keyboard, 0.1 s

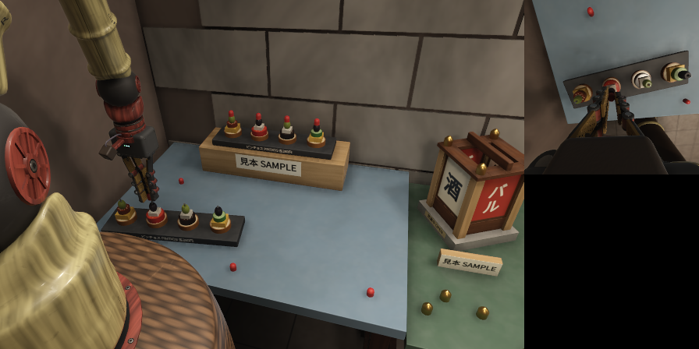R -308 567 741, 0 100 1, 94 0 -35, 12. Base. Camera 685, -3 58 81, 100 5 0

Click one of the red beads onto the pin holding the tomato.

> f3 x5
